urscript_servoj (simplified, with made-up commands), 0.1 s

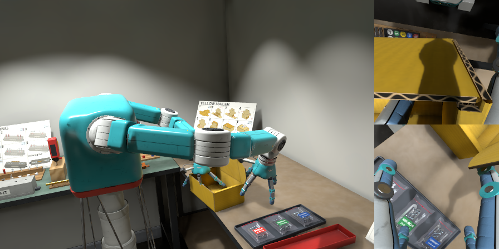R joints 71 60 -77 78 110 -71 17, 520 -290 943, -6 34 -94, 99 16 0, 126, tips 0 -72 123, 73 0 123, 0 73 123, -73 0 123. L joints 69 20 -81 87 69 -76 46, 404 12 829, 2 -5 -100, -81 58 -4, 126, tips 0 90 113, -6 0 111, 0 -100 105, -94 0 110. Torso joints 492. Base. Camera 27 -1158 1461, 26 93 -26, 95 -29 -8
right: servoj([1.2412, 1.0519, -1.3377, 1.3573, 1.9261, -1.2350, 0.2976])
right: rq_move(0)
right: set_thumb([0.000, -0.072, 0.123])
right: set_index([0.073, 0.000, 0.123])
right: set_middle([0.000, 0.073, 0.123])
right: set_ring([-0.073, 0.000, 0.123])
left: servoj([1.1960, 0.3416, -1.4203, 1.5138, 1.2105, -1.3253, 0.8057])
left: rq_move(0)
left: set_thumb([0.000, 0.090, 0.113])
left: set_index([-0.006, 0.000, 0.111])
left: set_middle([0.000, -0.100, 0.105])
left: set_ring([-0.094, 0.000, 0.110])
set_torso([0.492])
set_base([0.000, 0.000, 0.0000])

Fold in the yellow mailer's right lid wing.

right: servoj([1.2313, 1.1297, -1.3758, 1.5527, 1.9073, -1.1583, 0.3971])
right: set_index([0.072, 0.000, 0.123])
left: servoj([1.1706, 0.3387, -1.4338, 1.4883, 1.2073, -1.3025, 0.7862])
left: set_index([-0.009, 0.000, 0.108])
set_torso([0.491])
set_base([0.000, 0.000, -0.0003])
